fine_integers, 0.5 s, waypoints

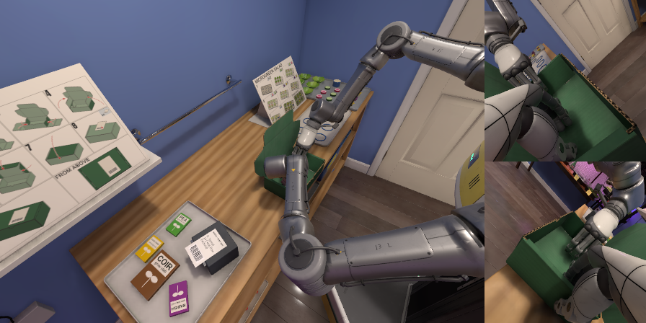R 611 -120 41, 17 1 -99, -5 100 1, 15, tips 16 36 134, 24 68 135, 6 66 134, -12 63 130. L 593 44 20, 11 -5 -99, 6 100 -5, 26, tips 15 -29 134, 25 -72 135, 7 -72 135, -11 -73 131. Base. Camera 346 639 762, 46 -55 -69, -80 -60 -5
61079,-12039,4068,-784,29718,157,1504,1612,3555,13377,2377,6751,13462,590,6609,13390,-1158,6259,13040,59331,4357,2017,802,30300,-756,2631,1508,-2945,13424,2457,-7224,13542,686,-7167,13523,-1133,-7298,13131,0,0,0

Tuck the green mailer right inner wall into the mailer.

61146,-12355,3970,-987,29733,2184,37,2011,7454,11328,2201,4752,12720,604,5712,13091,-1139,6018,12966,59221,4445,1261,772,30380,-849,3114,1407,-2439,13525,2456,-7228,13544,685,-7092,13483,-1130,-7277,13183,8,2,-1
